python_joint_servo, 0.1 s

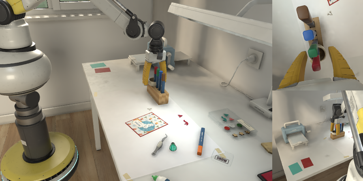R joints 73 66 129 0 90 -118, 241 -679 811, 0 0 -100, -71 71 0, 78. Torso joints 138. Camera -680 -1027 1280, 80 39 -46, 44 -90 0
arm.servo_j([1.271, 1.150, 2.250, 0.005, 1.571, -2.059])
arm.gripper.move(0.078)
torso.move(0.138)

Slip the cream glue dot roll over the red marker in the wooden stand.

arm.gripper.move(0.089)
